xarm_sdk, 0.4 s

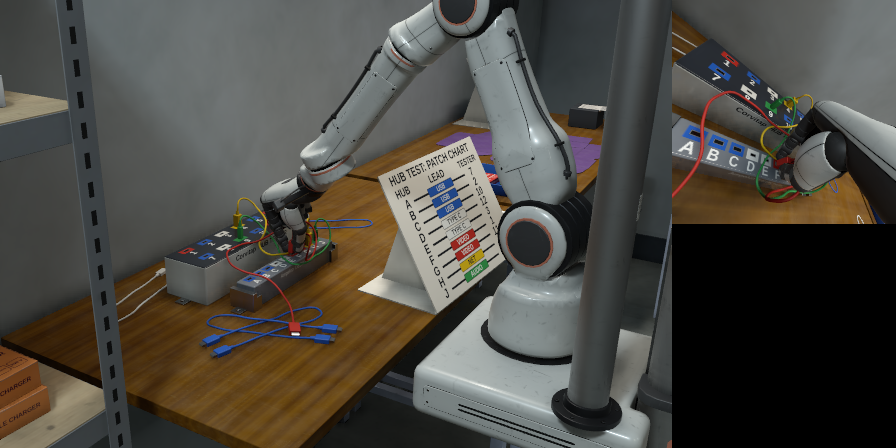R 646 -144 952, 7 -25 -97, 96 -26 13, 0, tips 8 54 174, 23 76 178, 9 64 89, -14 61 79, -31 59 72. Base. Camera -224 1035 1560, 50 -79 -36, -84 -54 1
arm.set_servo_cartesian([646.0, -144.3, 951.8, 172.2, 12.6, 72.9])
arm.set_gripper_position(0)
arm.move_thumb(8.4, 54.0, 174.3)
arm.move_index(23.1, 76.2, 178.3)
arm.move_middle(9.3, 64.5, 89.0)
arm.move_ring(-14.2, 60.9, 79.5)
arm.move_little(-31.0, 59.2, 71.9)
base.move(0.0, 0.0, 0.0)

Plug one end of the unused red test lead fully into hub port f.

arm.set_servo_cartesian([644.8, -143.1, 944.6, 172.5, 13.0, 72.9])
arm.move_thumb(23.6, 79.1, 166.2)
arm.move_index(28.9, 48.2, 166.3)
arm.move_ring(-14.3, 61.2, 79.0)
arm.move_little(-30.3, 58.8, 72.5)
base.move(0.0, 0.1, 0.0)
